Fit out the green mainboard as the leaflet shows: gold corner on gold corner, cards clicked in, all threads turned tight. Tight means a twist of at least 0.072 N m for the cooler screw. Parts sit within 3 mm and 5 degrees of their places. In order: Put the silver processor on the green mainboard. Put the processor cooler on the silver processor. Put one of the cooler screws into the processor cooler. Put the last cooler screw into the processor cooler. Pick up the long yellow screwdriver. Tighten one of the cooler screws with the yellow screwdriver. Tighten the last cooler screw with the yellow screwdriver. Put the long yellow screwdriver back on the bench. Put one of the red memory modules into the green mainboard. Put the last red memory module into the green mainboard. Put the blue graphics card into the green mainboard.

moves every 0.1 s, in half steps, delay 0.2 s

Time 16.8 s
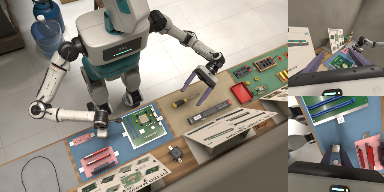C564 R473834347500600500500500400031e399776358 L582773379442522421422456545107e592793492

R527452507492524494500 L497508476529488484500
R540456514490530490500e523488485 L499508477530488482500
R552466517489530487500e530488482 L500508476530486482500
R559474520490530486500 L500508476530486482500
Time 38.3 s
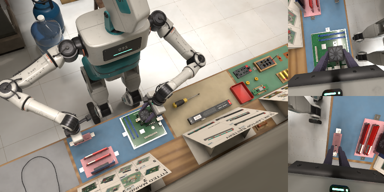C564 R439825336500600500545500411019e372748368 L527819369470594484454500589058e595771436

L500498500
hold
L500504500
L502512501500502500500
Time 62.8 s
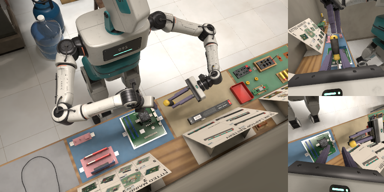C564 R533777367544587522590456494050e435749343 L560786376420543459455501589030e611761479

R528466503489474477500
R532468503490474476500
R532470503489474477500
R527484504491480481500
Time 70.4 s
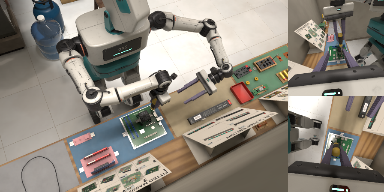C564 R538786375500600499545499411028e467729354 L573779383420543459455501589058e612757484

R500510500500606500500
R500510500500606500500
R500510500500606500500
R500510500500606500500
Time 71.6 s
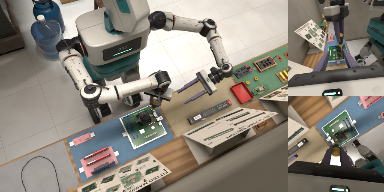C564 R538787375500600500407500537028e466722354 L573779383420543459455501589058e612757484

hold
R500510500
R500510500502500501500
hold
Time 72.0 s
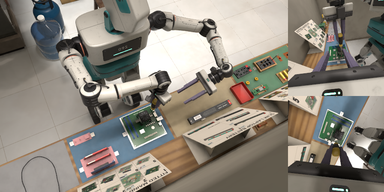C564 R538787375500600500434500575028e466720355 L573779383420543459455501589058e612757484

hold
R499502502500488500500
R499494502500472500500
R500490500502440501500
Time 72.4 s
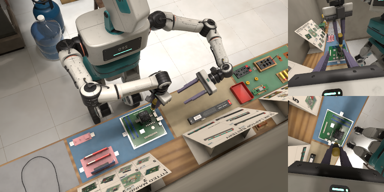C564 R538787375500600500434500575028e466721355 L573779383420543459455501589058e612757484

R500492500502412501500
R500498500500400500500
R500500500498398499500
R500500500500398500500
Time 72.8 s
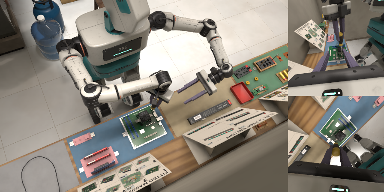C564 R538785375499600501409499541028e466722355 L573779383420543459455500589058e612757484

R500500500500398500500
R500500500500396500500
R500500500500396500500
R500500500500398500500
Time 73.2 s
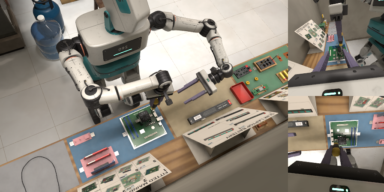C564 R538785375499600500407499464028e467724354 L573779383420543459455501589058e612757484

R500500500500398500500
R500500500502396501500
R500500500502396501500
R500500500500398500500
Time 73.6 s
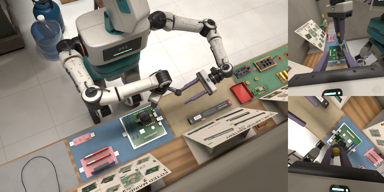C564 R538785375499600499460499408028e467727354 L573779383420543459455500589058e612757484

R500498500500398500500
R500498500500398500500
R500500500500396500500
R500502500500396500500
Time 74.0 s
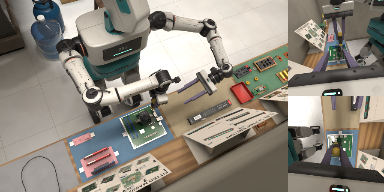C564 R538785375499600499537500407028e468728354 L573779383420543459455500589058e612757484

R500500500502398501500
R500498500502398501500
R500500500500398500500
R500500500500396500500
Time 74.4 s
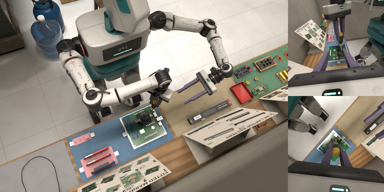C564 R538785375500600499592500461028e468730354 L573779383420543459455500589058e612757484

R500500500500396500500
R500500500500398500500
R500500500500408500500
R500508500500456500500
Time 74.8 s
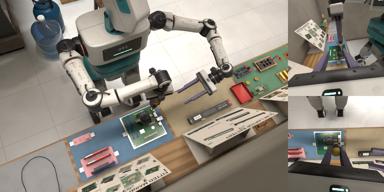C564 R538785375500600500592500538028e468732353 L573779383420543459455500589058e612757484

R500514500500514500500
R500512500500560500500
R500506500500588500500
R500506500500600500500
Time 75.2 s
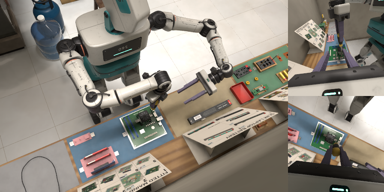C564 R538787375501600500575500566028e467733353 L573779383420543459455500589058e612757484

R500506500500604500500
R500508500500604500500
R500508500500604500500
R500508500500604500500
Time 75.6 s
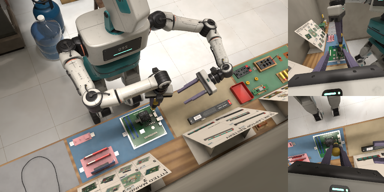C564 R538787375500600499600500500028e467732353 L573779383420543459455501589058e612757484

R500508500500604500500
R500508500500604500500
R500508500500604500500
R500508500500604500500
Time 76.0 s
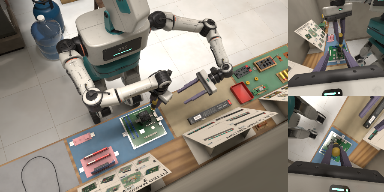C564 R538787375500600499571499430028e468731354 L573779383420543459455501589058e612757484

R500508500500604500500
R500506500500604500500
R500506500500604500500
R500506500500604500500
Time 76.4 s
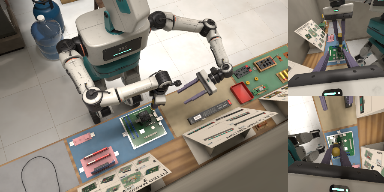C564 R538787375499600499500499400028e467729354 L573779383420543459455501589058e612757484

R500506500500604500500
R500506500500604500500
R500506500500604500500
R500506500500604500500
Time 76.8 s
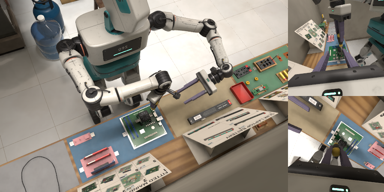C564 R538787375499600500429499429028e467727354 L573779383420543459455501589058e612757484

R500506500500604500500
R500506500500604500500
R500506500500604500500
R500506500500602500500
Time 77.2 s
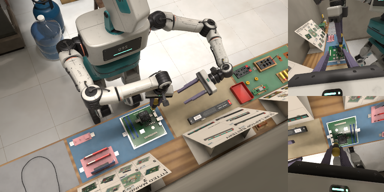C564 R538787375500600500400500500028e467725354 L573779383420543459455501589058e612757484

R500506500500596500500
R500506500500560500500
R500506500500522500500
hold
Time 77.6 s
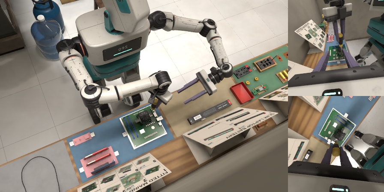C564 R538787375500600500428500569028e466723355 L573779383420543459455501589058e612757484

hold
R500500500502488501500
R500494500502472501500
R499492502500440500500
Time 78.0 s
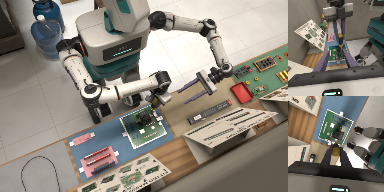C564 R538787375500600500435500576028e466722355 L573779383420543459455501589058e612757484

R499494502500412500500
R500498500500400500500
R500498500500398500500
R500500500500398500500
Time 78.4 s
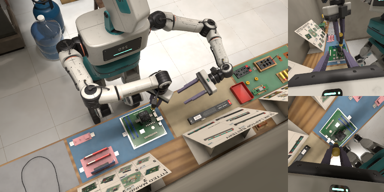C564 R538786375500600500409500541028e467724354 L573779383420543459455500589058e612757484

R500500500500396500500
R500500500500396500500
R500500500500398500500
R500500500500398500500
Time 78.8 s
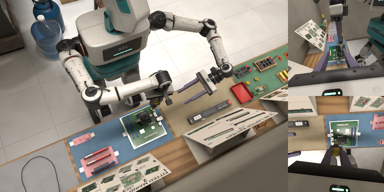C564 R538786375499600500407499464028e467726354 L573779383420543459455501589058e612757484

R500498500502396501500
R500500500502396501500
R500500500500398500500
R500500500500398500500
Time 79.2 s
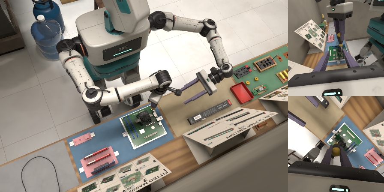C564 R538786375499600500460499408028e468728354 L573779383420543459455500589058e612757484

R500500497500398500500
R500500500500398500500
R500498500500396500500
R500498500502396501500
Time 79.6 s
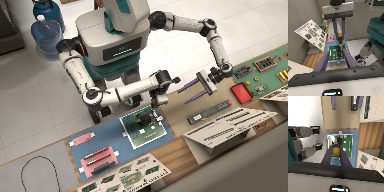C564 R538786375499600499537499407028e468730354 L573779383420543459455500589058e612757484

R500500500502398501500
R500502500500398500500
R500500500500396500500
R500498500500396500500
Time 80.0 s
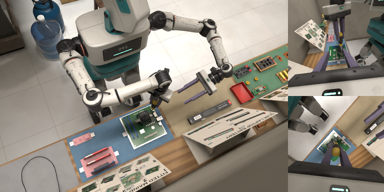C564 R538786375500600500592500461028e468731354 L573779383420543459455500589058e612757484

R500500500500398500500
R500500500500398500500
R500500500500406500500
R500508500500456500500
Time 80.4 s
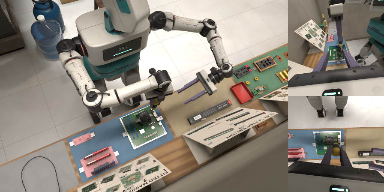C564 R538786375500600500592500538028e468732353 L573779383420543459455500589058e612757484

R500516500500514500500
R500512500500560500500
R500508500500590500500
R500508500500602500500
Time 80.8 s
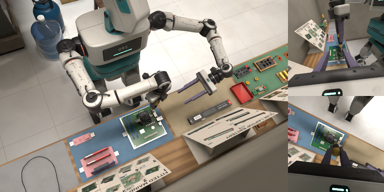C564 R538787375501600500575500566028e468734353 L573779383420543459455501589058e612757484

R500508500500604500500
R500508500500604500500
R500508500500604500500
R500508500500604500500
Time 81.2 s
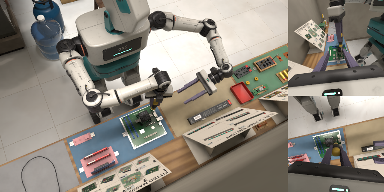C564 R538787375500600499600500500028e468732353 L573779383420543459455501589058e612757484

R500508500500604500500
R500508500500604500500
R500508500500604500500
R500508500500604500500
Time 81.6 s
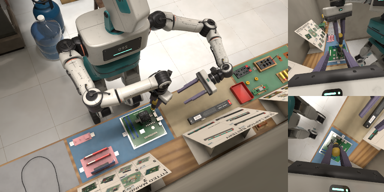C564 R538787375500600499571499429028e468731353 L573779383420543459455501589058e612757484

R500508500500604500500
R500508500500604500500
R500508500500604500500
R500508500500604500500
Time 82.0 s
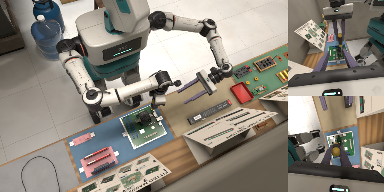C564 R538787375499600499500499400028e468730354 L573779383420543459455501589058e612757484

R500508500500604500500
R498508499500604500500
R498508499500604500500
R500508500500604500500
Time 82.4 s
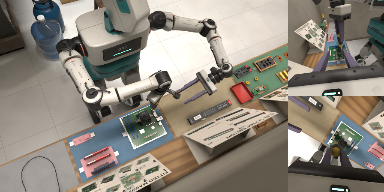C564 R538787375499600500430499429028e467728354 L573779383420543459455501589058e612757484

R500508500500604500500
R500510500502604501500
R500510500502604501500
R499510502500604500500
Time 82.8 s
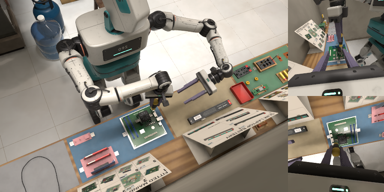C564 R538787375500600500400500499028e467726354 L573779383420543459455501589058e612757484

R499510502500598500500
R500510500502560501500
R500510500502522501500
hold
